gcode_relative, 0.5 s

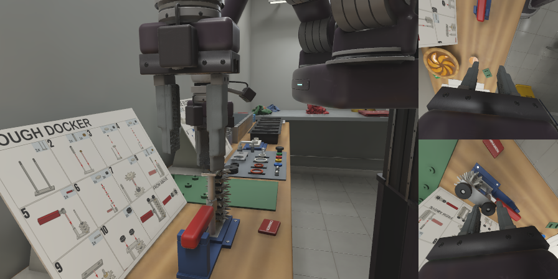R 335 176 171, 0 0 -100, -69 72 0, 37. L 313 420 263, 0 0 -100, -99 11 0, 42. Base. Camera 246 719 326, 16 -97 -19, -99 -16 -2

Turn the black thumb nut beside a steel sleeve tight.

T1 G91 G1 X0.1 Y-0.1 Z-0.7 A0.0 B-0.3 C60.0 S37.1
